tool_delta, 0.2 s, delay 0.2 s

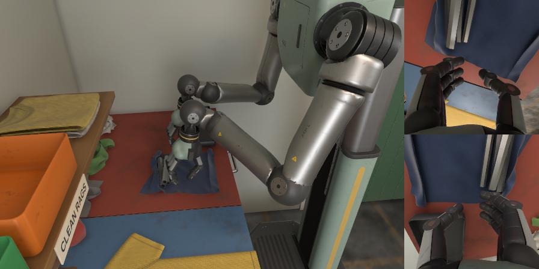R -98 642 940, -17 98 -4, -96 -18 -24, 30, tips 0 -25 145, 23 23 147, 0 23 147, -23 23 147. L -80 644 748, -18 98 -5, 95 19 25, 29, tips 0 23 144, 23 -22 146, 0 -23 146, -23 -22 146. Base. Camera 1511, -1 54 84, 100 3 0

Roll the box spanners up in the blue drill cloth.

R511457519500500500499t500500500i500500500m500500500r500500500 L494539519500500500501t500502501i500499500m500501500r500499500 B500500500
